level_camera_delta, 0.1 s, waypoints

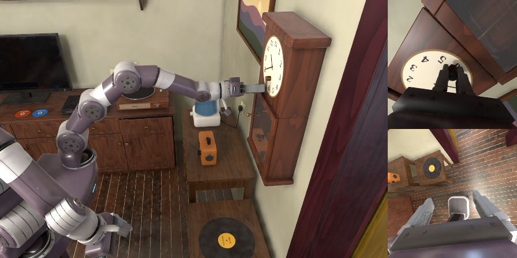R -190 708 451, 37 90 23, 6 23 -97, 94. L 246 523 992, 100 -1 8, -7 54 84, 22. Camera 1997, 0 58 81, 100 1 0

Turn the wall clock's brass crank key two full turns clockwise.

R501499505499500500500 L500504529547498504491
